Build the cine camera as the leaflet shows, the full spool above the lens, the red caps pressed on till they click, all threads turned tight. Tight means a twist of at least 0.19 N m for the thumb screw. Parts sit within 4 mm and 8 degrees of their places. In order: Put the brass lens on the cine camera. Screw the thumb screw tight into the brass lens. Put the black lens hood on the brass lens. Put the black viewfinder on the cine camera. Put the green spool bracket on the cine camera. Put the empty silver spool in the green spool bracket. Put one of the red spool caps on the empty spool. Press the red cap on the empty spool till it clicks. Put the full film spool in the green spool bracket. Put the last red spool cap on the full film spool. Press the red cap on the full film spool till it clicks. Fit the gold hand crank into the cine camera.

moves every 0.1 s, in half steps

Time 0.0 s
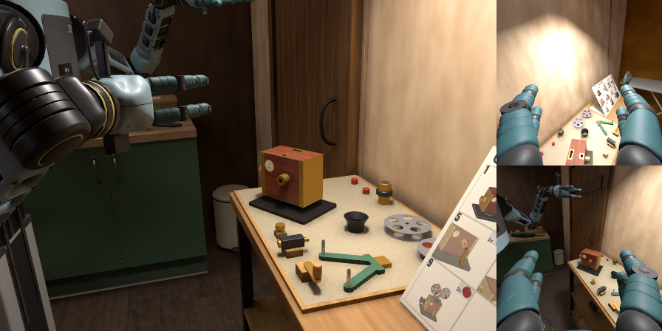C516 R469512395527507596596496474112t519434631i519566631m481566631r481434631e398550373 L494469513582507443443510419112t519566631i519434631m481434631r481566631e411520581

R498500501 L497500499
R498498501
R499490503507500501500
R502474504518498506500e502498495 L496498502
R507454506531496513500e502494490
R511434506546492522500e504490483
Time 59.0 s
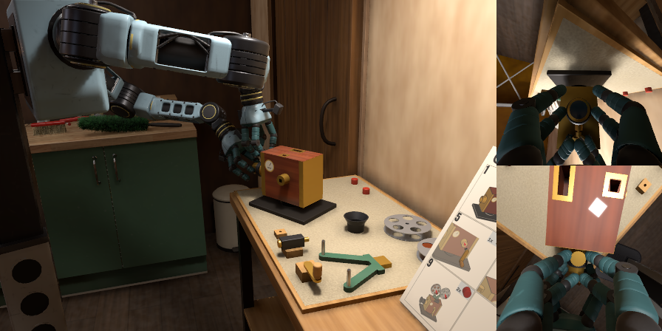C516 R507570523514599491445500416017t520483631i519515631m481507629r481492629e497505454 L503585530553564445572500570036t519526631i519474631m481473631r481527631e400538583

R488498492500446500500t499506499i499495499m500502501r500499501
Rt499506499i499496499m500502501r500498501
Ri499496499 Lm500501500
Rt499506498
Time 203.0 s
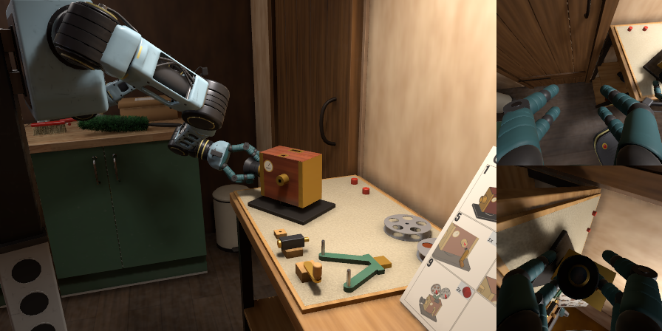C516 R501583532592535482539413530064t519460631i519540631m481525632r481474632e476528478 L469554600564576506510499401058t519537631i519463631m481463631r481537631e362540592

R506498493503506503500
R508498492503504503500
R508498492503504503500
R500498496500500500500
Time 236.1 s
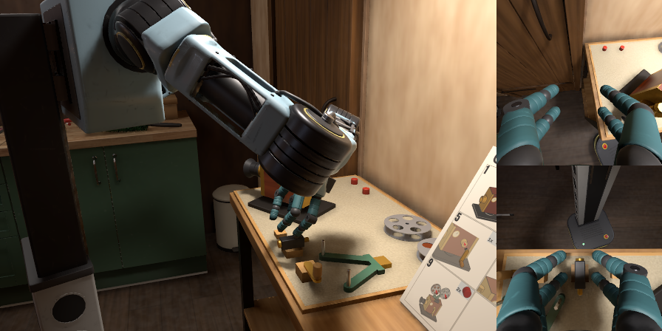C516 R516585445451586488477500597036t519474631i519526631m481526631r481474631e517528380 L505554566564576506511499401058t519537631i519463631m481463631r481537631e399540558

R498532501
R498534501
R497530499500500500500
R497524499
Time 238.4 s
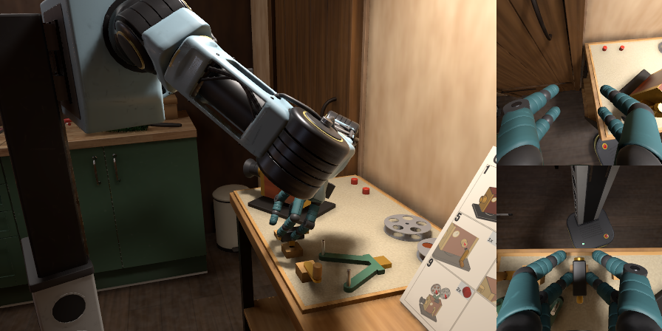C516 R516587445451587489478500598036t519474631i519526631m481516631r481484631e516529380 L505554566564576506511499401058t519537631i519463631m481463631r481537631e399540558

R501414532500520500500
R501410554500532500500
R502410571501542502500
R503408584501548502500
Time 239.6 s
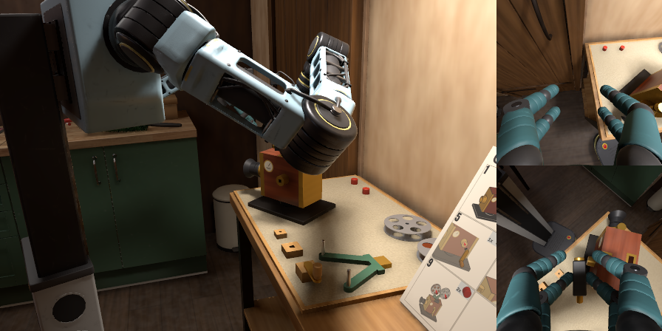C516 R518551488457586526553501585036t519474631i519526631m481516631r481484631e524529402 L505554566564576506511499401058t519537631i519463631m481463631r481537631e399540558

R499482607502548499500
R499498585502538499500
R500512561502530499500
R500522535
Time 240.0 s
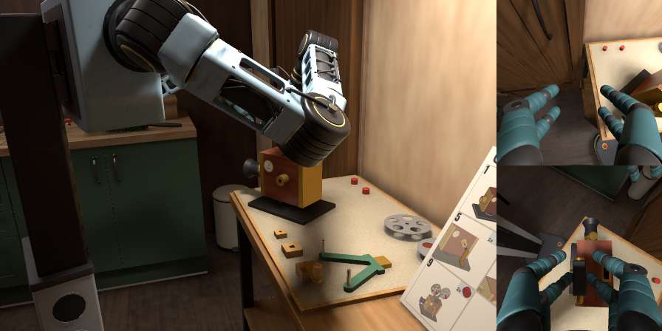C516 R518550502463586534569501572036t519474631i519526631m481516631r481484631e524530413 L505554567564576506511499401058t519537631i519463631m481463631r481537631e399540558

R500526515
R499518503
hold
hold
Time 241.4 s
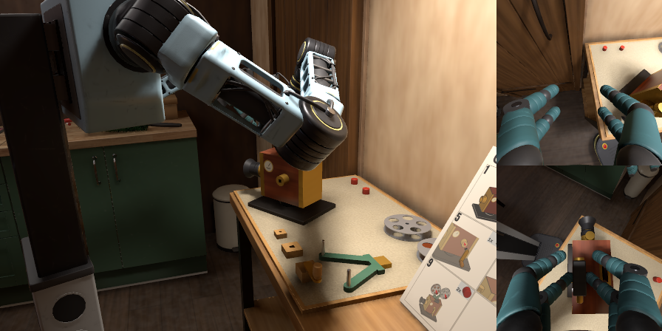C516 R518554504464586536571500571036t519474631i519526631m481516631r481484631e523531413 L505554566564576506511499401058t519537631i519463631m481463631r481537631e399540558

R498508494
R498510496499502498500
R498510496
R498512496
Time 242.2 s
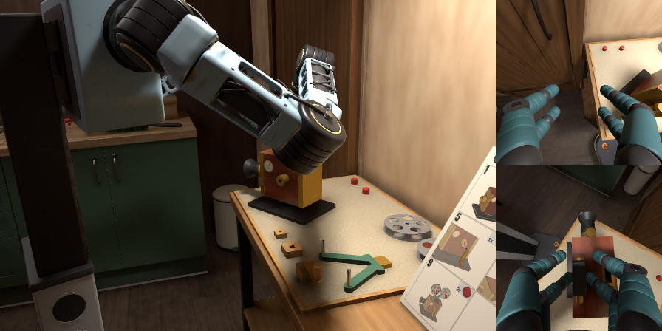C516 R518558503466587535572500570036t519474631i519526631m481516631r481484631e522532412 L505554566564576506511499401058t519537631i519463631m481463631r481537631e399540558

R499512498
R498510496
hold
hold
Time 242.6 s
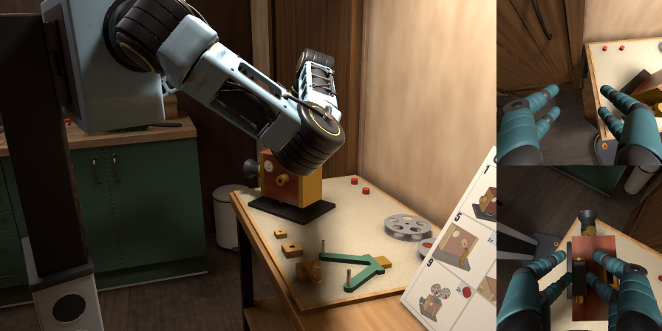C516 R518559503466587535572500570036t519474631i519526631m481516631r481485631e522533411 L505554566564576506511499401058t519537631i519463631m481463631r481537631e399540558

R499500498
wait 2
Rm500491497r500509497
Rm500497499r500503499
Rt500499500i500501500m500501500r500499500
Rt500497500i500503500m500503500r500497500
R499494498t500501500i500499500
R497486499t500501500i500499500
R497472499m500502500r500498500
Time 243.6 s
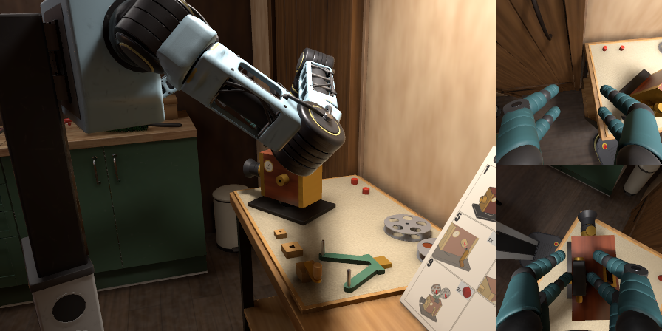C516 R518559503466587535572500570037t519474631i519526631m481519631r481481631e522533412 L505554566564576506511499401058t519537631i519463631m481463631r481537631e399540558

R497460499m500508500r500493500
R498452496m500507500r500493500e514480507
R499450498e515478509
R499458498
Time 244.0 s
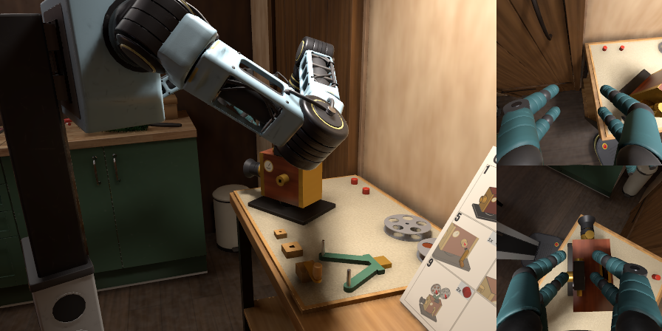C516 R518552503466587536572500570036t519474631i519526631m481525631r481475631e524530413 L505554566564576506511499401058t519537631i519463631m481463631r481537631e399540558

R499468498
hold
hold
hold
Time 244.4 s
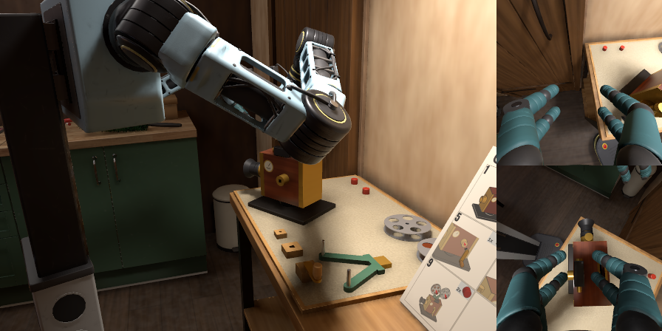C516 R518548503466587535572500570036t519474631i519526631m481526631r481474631e525529413 L505554566564576506511499401058t519537631i519463631m481463631r481537631e399540558

hold
R505498487501498497500m500499500r500501500
R515498474501496493500t500506499i500491498m500490498r500509498
R531504450502492488500t500503500i500497500m500497500r500503500
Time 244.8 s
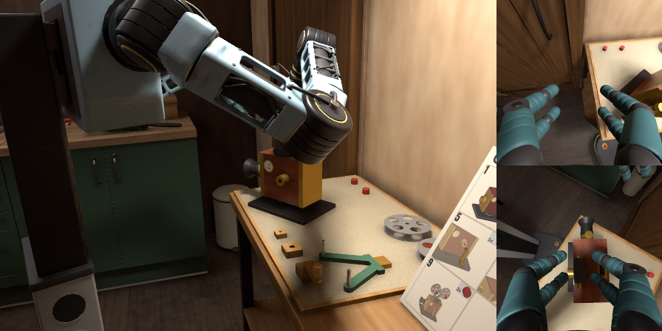C516 R520548501467588535571498571030t519477631i519523630m481522631r481478631e525529412 L505554567564576506511499401058t519537631i519463631m481463631r481537631e399540558

R545512427499488483500t500508498i500488497m500487496r500513496
R554528406498486479500t500499501i500502501m500502501r500498501
R556540392496482476500
R555550383493480473500
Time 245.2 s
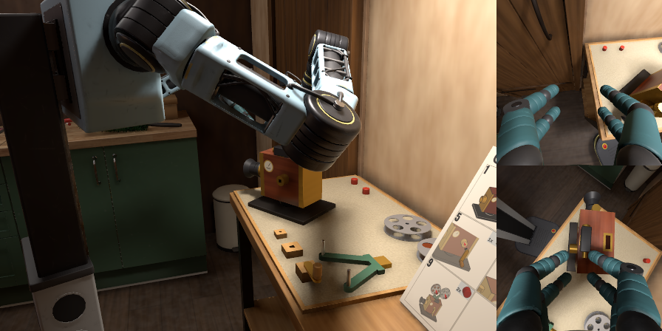C516 R528553487475591533564491576028t519478631i519521631m481521631r481479631e525527400 L505554566564576506511499401058t519537631i519463631m481463631r481537631e398540558

R549558379489478474500
R544560377485478474500i500501500m500502500
R538562375483476475500
R534562375481474475500
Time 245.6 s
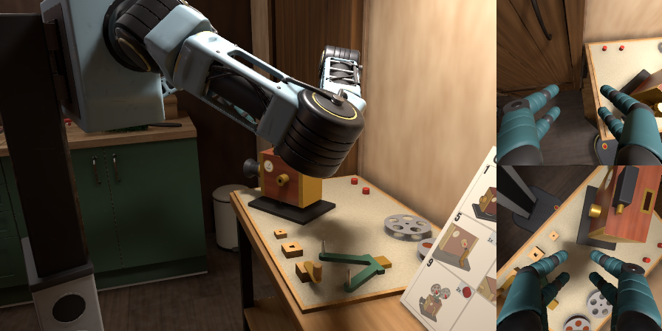C516 R536563467485596524553488584030t519477631i519523631m481523631r481477631e522524384 L505554566564576506511499401058t519537631i519463631m481463631r481537631e399540558

R530562375479472476500
R528564375475470478500
R525566379474470479500
R519570392474470480500
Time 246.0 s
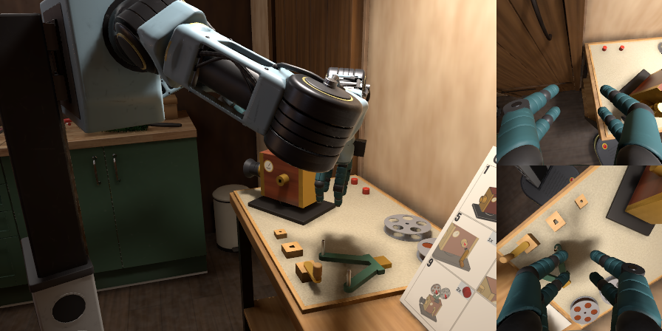C516 R540572450493599512539492592030t519477631i519523631m481523631r481477631e518518372 L505554566564576506511499401058t519537631i519463631m481463631r481537631e399540558

R515574407478474483500
R509572433483482490500
R505566456489488494500
R501552478494494496500
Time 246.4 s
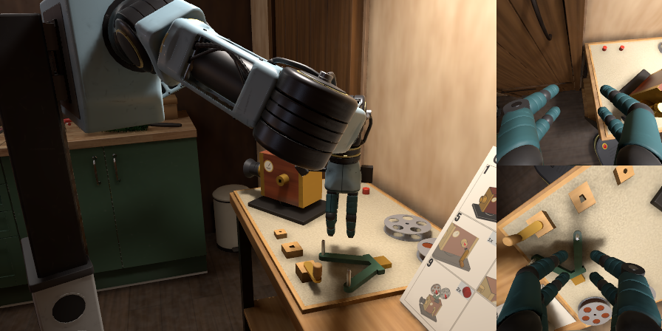C516 R543585437499600501527500596030t519477631i519523631m481523631r481477631e515515367 L505554566564576506511499401058t519537631i519463631m481463631r481537631e399540558

R498538490
R497522497
hold
hold
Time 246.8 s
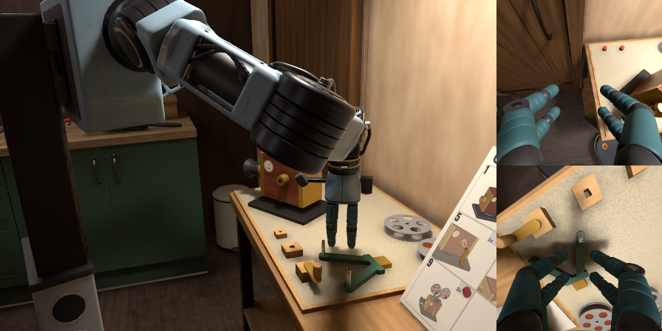C516 R543589436500600500526500597030t519477631i519523631m481523631r481477631e514517367 L505554566564576506511499401058t519537631i519463631m481463631r481537631e399540558

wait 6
R498506501
R498512501
R498526501
R496534502
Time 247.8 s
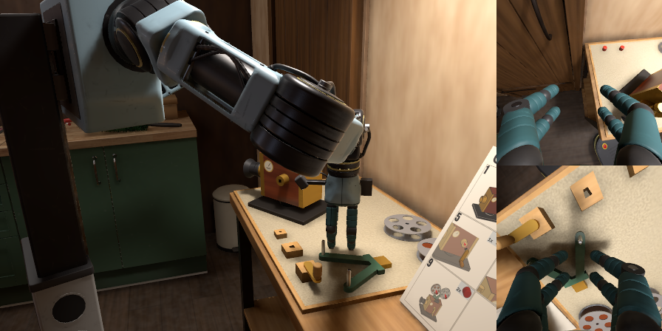C516 R543590436500600500526500597030t519477631i519523631m481523631r481477631e514518367 L505554566564576506511499401058t519537631i519463631m481463631r481537631e399540558

R496540502
R496540502
R498536501
R498530501
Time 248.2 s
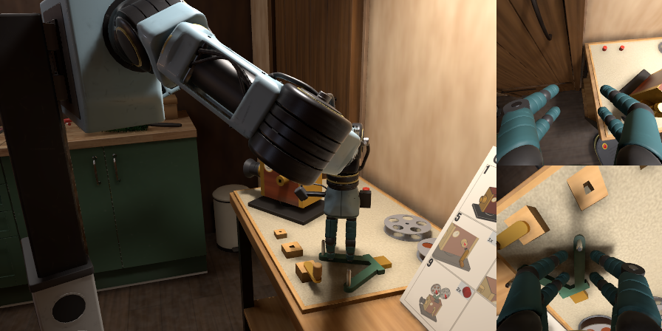C516 R543596437500600500526500597030t519477631i519523631m481523631r481477631e514521369 L505554566564576506511499401058t519537631i519463631m481463631r481537631e399540558

R497522499
R497514499
hold
hold
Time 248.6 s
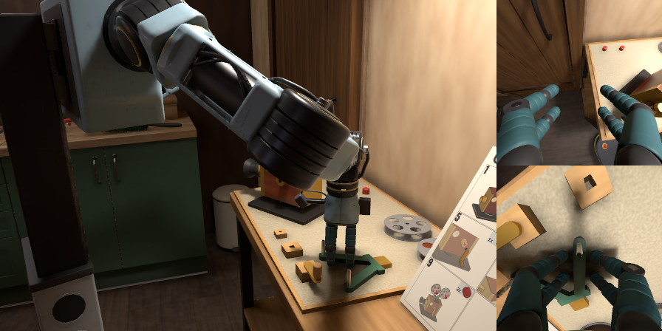C516 R543600437500600500526500597030t519477631i519523631m481523631r481477631e513522370 L505554566564576506511499401058t519537631i519463631m481463631r481537631e399540558

hold
Rt500506500i500496500m500495500r500506500
hold
R498500501i500496500m500495500
Rt500506500i500496501m500495500r500506500
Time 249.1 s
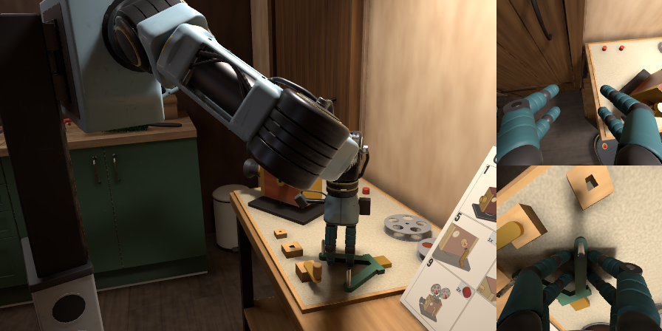C516 R543600436500600500526500597023t519481632i519520631m481519631r481482631e513522370 L505554566564576506511499401058t519537631i519463631m481463631r481537631e399540558

Rt500506500i500496501m500495500r500506500
Rt500506499i500495500m500495500r500506500
Rt500507500i500494500m500499500r500501500
Rt500502499i500497499m500498499r500503499
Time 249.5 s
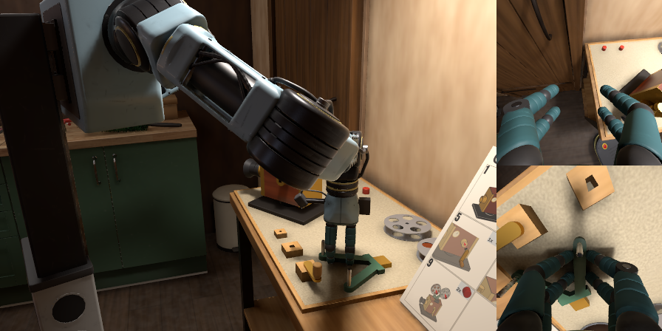C516 R543600437500600500526500597015t519485632i519517632m481517632r481485632e514522370 L505554566564576506511499401058t519537631i519463631m481463631r481537631e399540558

Rt500509496i500486494m500486494r500515493
Rt500516491i500475487m500474487r500526486
Rt500521489i500467482m500467482r500533481
Ri500468482r500531482
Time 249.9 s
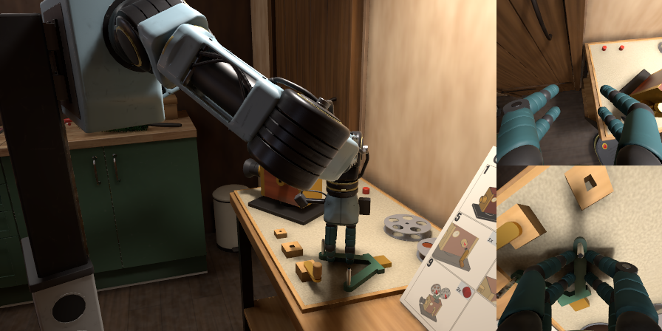C516 R543600437500600500526500597012t519487630i519515631m481515631r481487631e513522370 L505554566564576506511499401058t519537631i519463631m481463631r481537631e399540558

hold
R497502499
hold
hold
hold
hold
R499502498
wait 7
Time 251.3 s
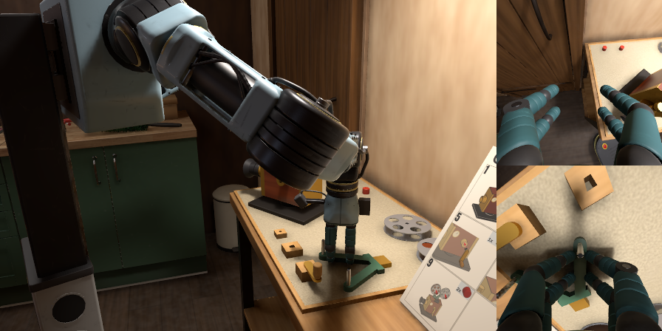C516 R543600437500600500526500597012t519487630i519515631m481515631r481487631e513522370 L505554566564576506511499401058t519537631i519463631m481463631r481537631e399540558

R497488499
R496472500499502498500
R495442509501506497500
R495414519504512494500
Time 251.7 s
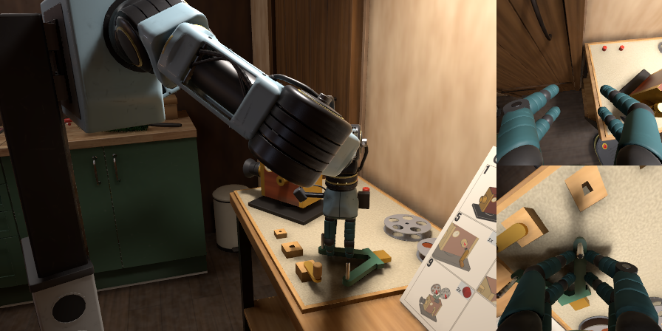C516 R542595437501600500528499596012t519487630i519515631m481515631r481487631e514521369 L506554566564576506511499401058t519537631i519463631m481463631r481537631e399540558

R497390538511520491500
R496376556518528486500
R494378572523536484500
R491386582528542484500
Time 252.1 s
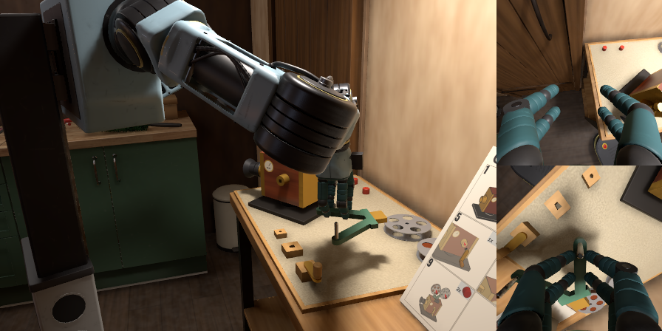C516 R542576446509599509542488590012t519487630i519515631m481515631r481487631e515517368 L505554566564576506511499401058t519537631i519463631m481463631r481537631e399540558

R487402588533546486500
R488414590538548486500
R486424591541548489500
R487430588544548490500t500519491
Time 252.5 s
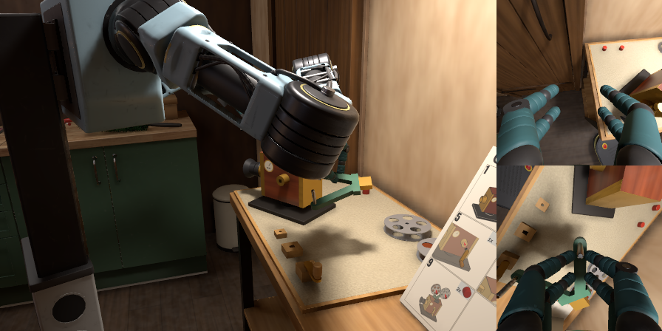C516 R541563461521595525562468572012t519487630i519515631m481515631r481487631e517520372 L505554566564576506511499401058t519537631i519463631m481463631r481537631e399540558

R486436584545548494500
R485440582546546496500
R485442578547546498500
R484442574548544501500
